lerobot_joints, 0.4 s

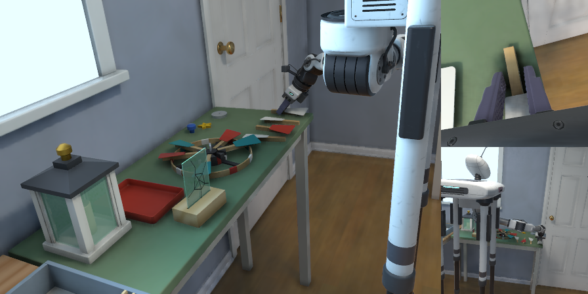R joints 99 83 -103 67 -66 45 -43, 628 -575 16, 61 -2 -79, -4 -100 0, 24. Torso joints 657. Base. Camera 62 858 565, 47 -79 -40, -88 -47 -11
{"j1.pos": 99.4, "j2.pos": 82.8, "j3.pos": -102.6, "j4.pos": 66.5, "j5.pos": -66.3, "j6.pos": 45.1, "j7.pos": -43.0, "grip.pos": 22, "t1.pos": 657.0, "forward.pos": 0.0, "left.pos": 0.0, "turn_left.pos": 0.0}

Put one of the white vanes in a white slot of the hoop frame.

{"j1.pos": 99.4, "j2.pos": 82.8, "j3.pos": -102.6, "j4.pos": 66.5, "j5.pos": -66.3, "j6.pos": 45.0, "j7.pos": -43.0, "grip.pos": 1, "t1.pos": 657.0, "forward.pos": 0.0, "left.pos": 0.1, "turn_left.pos": 0.0}
